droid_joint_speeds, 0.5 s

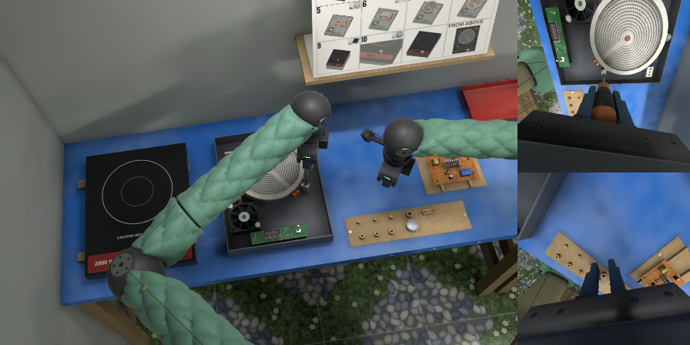R joints 65 43 -81 116 -111 90 23, 656 -121 117, 0 0 -100, 75 -66 0, 17. L joints 64 34 -68 108 71 -102 135, 730 79 206, 0 0 -100, 93 -37 0, 29. Torso joints 767. Base. Camera 105 317 1415, 46 -8 -89, -26 -96 -5

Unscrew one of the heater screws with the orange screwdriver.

[0.00, 0.00, 0.00, 0.00, 0.00, 0.00, 0.00, 0.84, 0.14, 0.03, -0.17, -0.01, 0.08, 0.11, -1.61, 1.00, 0.001, 0.000, 0.000, 0.000]
